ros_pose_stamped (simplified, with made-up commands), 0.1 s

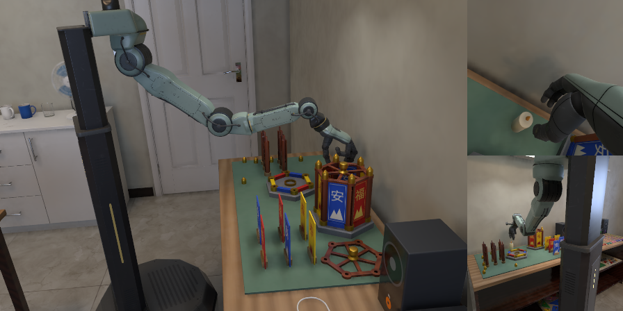R 762 -373 139, 0 0 -100, 89 -46 0, 54, tips 20 20 149, 31 93 150, 8 92 150, -13 48 80. Base. Camera -174 -1520 774, 36 85 -38, 91 -41 -7
pose: {position: {x: 0.7620, y: -0.3730, z: 0.1394}, orientation: {x: 0.854, y: 0.520, z: 0.000, w: 0.001}}
gripper: {position: 0.0538}
thumb: {thumb_x: 0.0197, thumb_y: 0.0197, thumb_z: 0.1485}
index: {index_x: 0.0311, index_y: 0.0927, index_z: 0.1499}
middle: {middle_x: 0.0081, middle_y: 0.0924, middle_z: 0.1497}
ring: {ring_x: -0.0135, ring_y: 0.0481, ring_z: 0.0801}
base: {forward: 0.0000, left: 0.0000, turn_left: 0.000}

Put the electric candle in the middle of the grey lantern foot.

pose: {position: {x: 0.7612, y: -0.3565, z: 0.1383}, orientation: {x: 0.847, y: 0.532, z: 0.000, w: 0.001}}
gripper: {position: 0.0542}
thumb: {thumb_x: 0.0197, thumb_y: 0.0200, thumb_z: 0.1486}
index: {index_x: 0.0311, index_y: 0.0929, index_z: 0.1499}
middle: {middle_x: 0.0080, middle_y: 0.0926, middle_z: 0.1497}
ring: {ring_x: -0.0135, ring_y: 0.0480, ring_z: 0.0801}
